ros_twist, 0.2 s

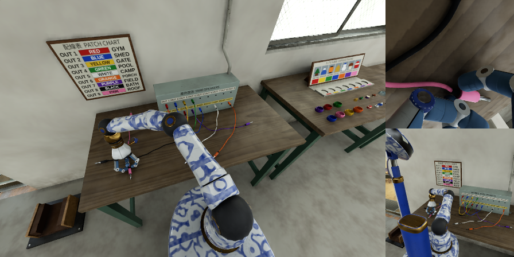R 441 346 2, -35 -7 -93, -92 -17 36, 27, tips 0 28 100, 16 9 133, -15 9 133. Base. Camera 15 128 705, 63 -19 -75, -29 -96 0

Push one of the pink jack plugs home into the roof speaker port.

twist: {linear: {x: 0.000, y: 0.000, z: 0.000}, angular: {x: 0.00, y: 0.00, z: 0.00}}
gripper: {position: 0.025}
thumb: {thumb_x: 0.000, thumb_y: 0.006, thumb_z: 0.005}
index: {index_x: -0.019, index_y: -0.012, index_z: 0.004}
middle: {middle_x: 0.020, middle_y: -0.010, middle_z: 0.005}
cmd_vel: {linear: {x: 0.000, y: 0.000}, angular: {z: 0.00}}
